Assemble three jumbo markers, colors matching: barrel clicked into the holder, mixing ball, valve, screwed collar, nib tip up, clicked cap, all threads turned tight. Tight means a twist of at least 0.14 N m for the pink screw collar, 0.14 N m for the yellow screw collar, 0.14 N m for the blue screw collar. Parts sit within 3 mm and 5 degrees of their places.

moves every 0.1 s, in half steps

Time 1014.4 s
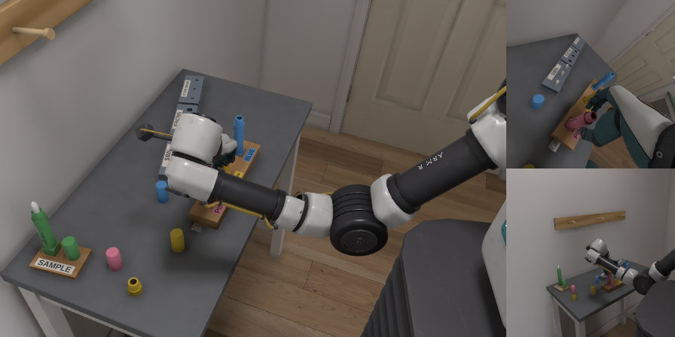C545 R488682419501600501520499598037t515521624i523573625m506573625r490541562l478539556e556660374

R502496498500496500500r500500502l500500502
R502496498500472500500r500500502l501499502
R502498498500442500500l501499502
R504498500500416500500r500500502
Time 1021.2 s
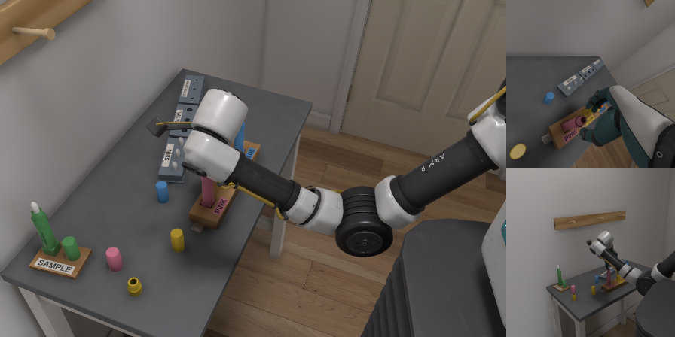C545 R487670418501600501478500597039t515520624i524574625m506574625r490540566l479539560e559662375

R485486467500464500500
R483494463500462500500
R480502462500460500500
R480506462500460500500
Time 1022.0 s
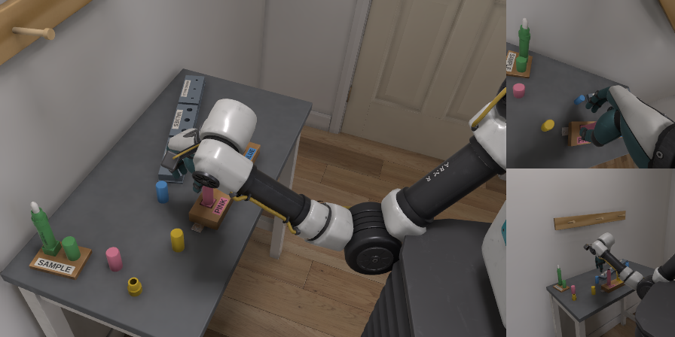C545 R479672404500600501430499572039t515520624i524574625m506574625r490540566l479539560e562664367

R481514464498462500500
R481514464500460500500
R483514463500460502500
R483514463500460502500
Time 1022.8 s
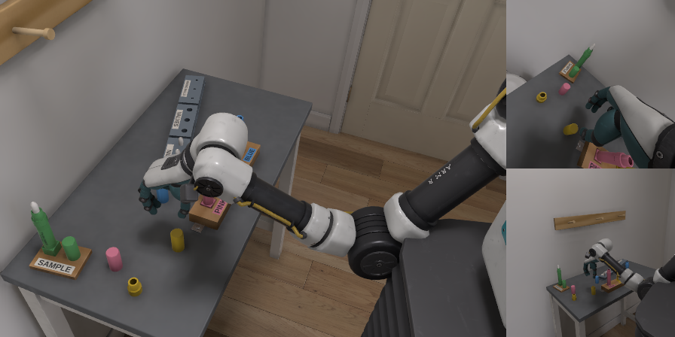C545 R471679391500600501403500524039t515520624i524574625m506574625r490540566l479539560e563665366

R481514464498460502500
R483514463500462500500
R483514465500462500500
R481514464500460500500
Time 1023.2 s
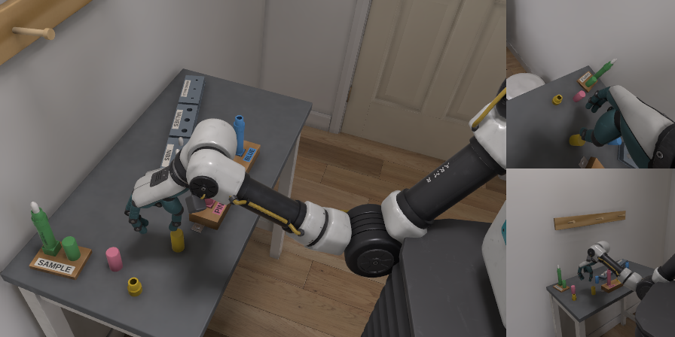C545 R467683384500600500400500497039t515520624i524574625m506574625r490540566l479539560e561664366

R481514466500460500500
R481516464498460500500
R483516463498460500500
R483514465500460502500
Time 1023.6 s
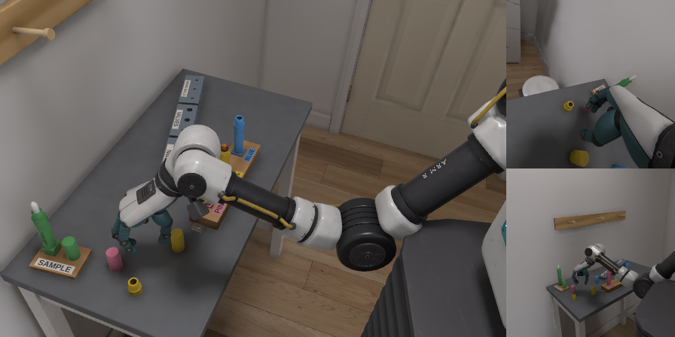C545 R463686378500600500404500473039t515520624i524574625m506574625r490540566l479539560e558661368

R483516465500460502500
R483516465500460500500
R483518467500464500500
R485516469500466500500
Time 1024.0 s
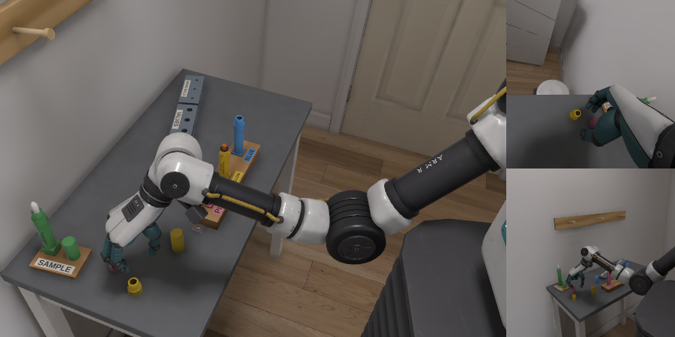C545 R459691371500600500417500445039t515520624i524574625m506574625r490540566l479539560e553658368

R488516475498472500500
R492512483498476500500
R497510490500484500500
R499506494500490502500
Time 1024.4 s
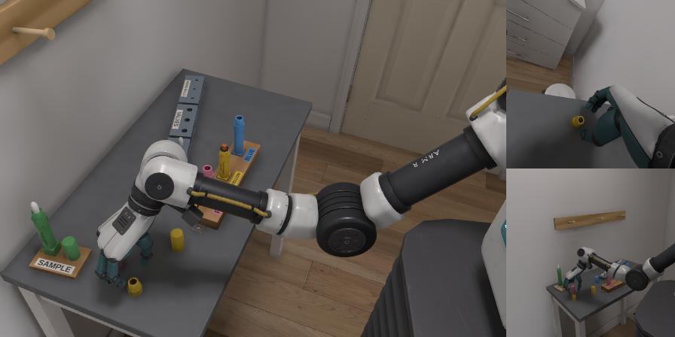C545 R457694367500600500428500431039t515520624i524574625m506574625r490540566l479539560e549654369

hold
R502498498500498500500
hold
hold
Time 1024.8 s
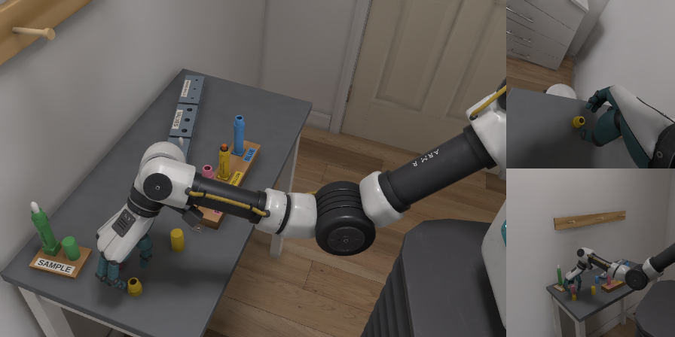C545 R456695367500600500429500429039t515520624i524574625m506574625r490540566l479539560e548654370

R502498498
R502502498
R502510498
R502518498
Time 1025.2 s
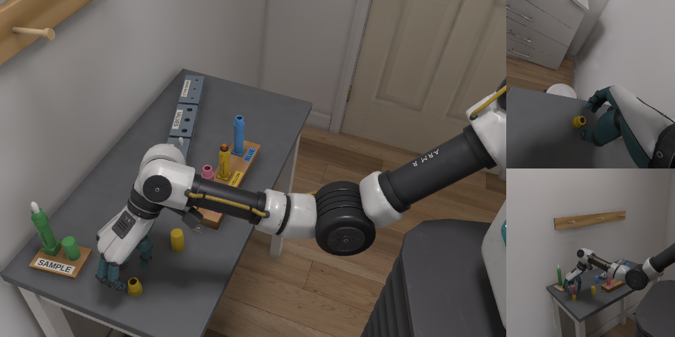C545 R456696367500600500429500429039t515520624i524574625m506574625r490540566l479539560e548654370

R502526498
R502530498
R502534498
R502532498
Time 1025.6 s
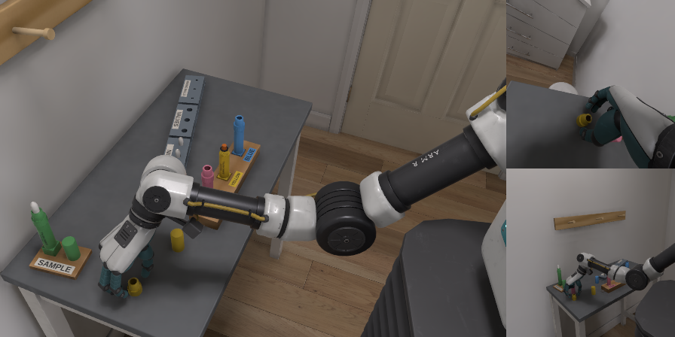C545 R456702366500600500429500429039t515520624i524574625m506574625r490540566l479539560e549654370

R502526500
R502516500
R502506500
R502500498
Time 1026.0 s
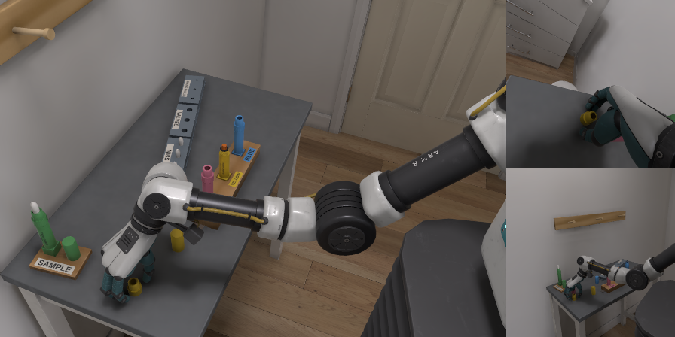C545 R456707367500600500429500429039t515520624i524574625m506574625r490540566l479539560e549654370

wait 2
Rt500505500i499496500m500495500
hold
Rt500505500i500496500m500495500
Rt500505500i500496500m500495500
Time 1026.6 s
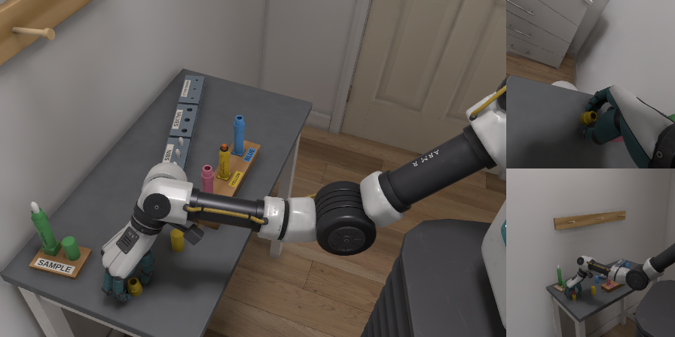C545 R456707367500600500429500429031t515524624i523570625m506570625r490540566l479539560e549654370

Rt500504500i500496500m500495500
Rt500504500i500496500m500495500
Rt500505500i500496500m500495500
Rt500499500i500496500m499500500
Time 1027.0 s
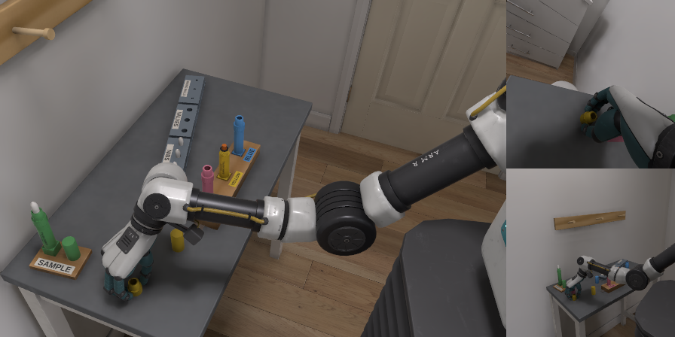C545 R456707367500600500429500429022t515528625i524566625m506564626r490540566l479539560e549654370

Ri500498501m500501500
Rt500506499i500499500m500497499r500500499
Rt501511497i499499499m500495498r500500497l500500498
Rt501507498i500500499m500497499
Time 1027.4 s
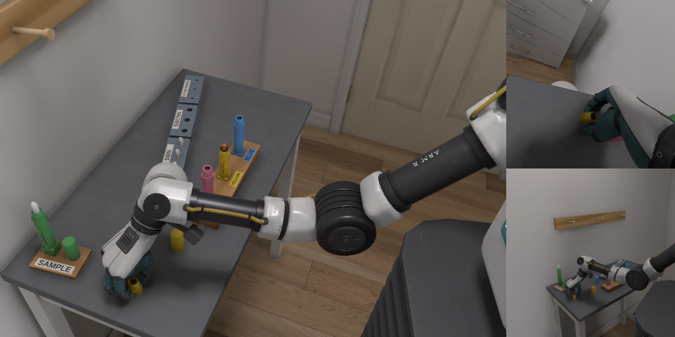C545 R456707367500600500429500429020t515529625i524565626m506564625r490540565l479539559e549654370

R500488500t501506498i500498499m500497499r500500497l501500497
R500472500i500497499m500496499r500500497
R499454514502496500500t500506499r500500497l501500497
R499440534502492500500r500500497
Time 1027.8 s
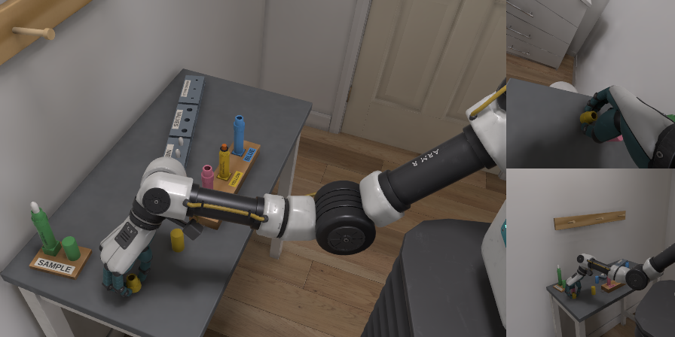C545 R456704367500600500429500429020t516529624i524565625m506564626r490540562l479539556e549654370

R496436563500490500500r500501498l500501498
R498440585500490500500r500501498
R503448598500490500500l500501499
R510456606500488500500t500507498r499501498l500501499
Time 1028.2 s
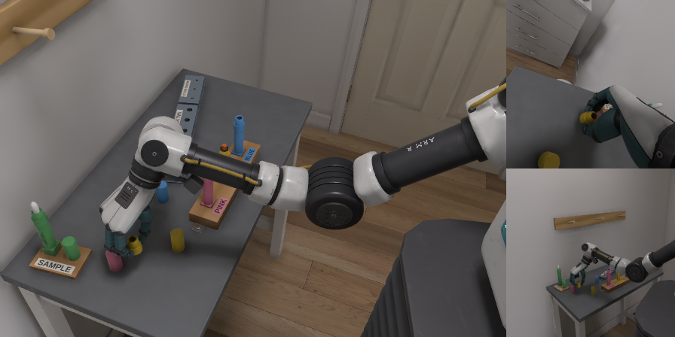C545 R456691383500600501435500424020t515529624i524565625m506564626r491540559l479540554e545650382

R518462607500488500500m500496498l500501499
R526462604500488500500i499497499l500501499
R535464599500488500500r500501499
R545462598500488500500l500500499
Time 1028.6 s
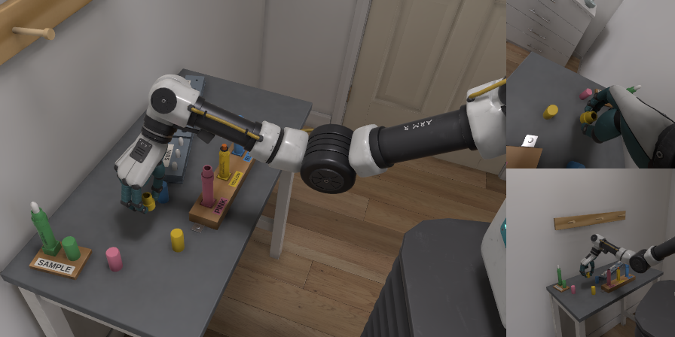C545 R460684405500600501442500419020t515529624i524565625m506564625r490541558l478541553e545645397

R555464593500490500500r500501499l500500499
R562464589500490498500t499508499m500496499r500501499
R572464582500488498500t499508498
R577462577500488500500r500501499
